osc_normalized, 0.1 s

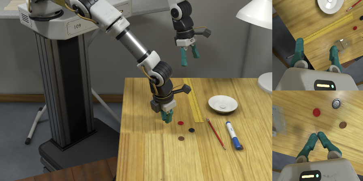R 574 -61 42, 3 19 -98, 98 -18 0, 1. L 474 179 146, 29 3 -96, 11 -99 0, 72. Camera 1243 -843 814, -61 58 -54, 69 72 -1

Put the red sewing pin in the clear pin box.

[-0.064, 0.047, 0.053, -0.029, 0.009, -0.067, 0.99, 0.000, 0.000, 0.000, 0.000, 0.000, 0.000, -1.00]
